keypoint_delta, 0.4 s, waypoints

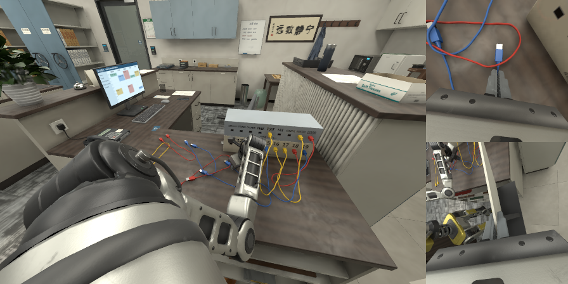R 523 173 -117, -30 82 50, 94 35 0, 4. L 101 485 484, -23 90 36, 85 0 53, 3. Base. Head 55 35. Camera 502, 0 57 82, 100 0 0

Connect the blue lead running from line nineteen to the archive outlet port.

R500499500503501499495498499 L501504496531500513484500493 B500500500
